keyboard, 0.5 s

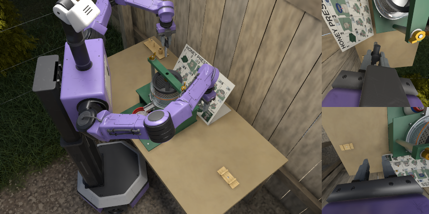R 179 1033 768, 0 100 0, -60 0 80, 38. L 15 1018 1193, 0 100 1, -96 0 -27, 25. Base. Camera 1394, -1 80 59, 100 1 0

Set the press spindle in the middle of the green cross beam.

L> d6 r38 s61 e21 x25
